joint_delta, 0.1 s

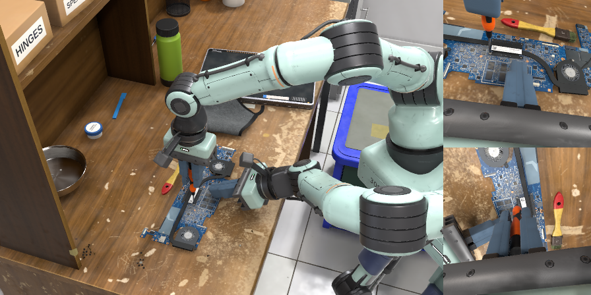R joints -37 56 -76 91 45 60 94, 439 -269 92, 0 0 -100, 68 -73 0, 15. L joints -11 76 35 105 15 -49 112, 383 -269 21, 60 -63 -50, -73 -69 0, 0. Torso joints 324. Camera 716 442 925, -31 -64 -70, -90 44 -1

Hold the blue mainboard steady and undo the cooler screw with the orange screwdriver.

R490558437495572544851486 L500502498498501502499500
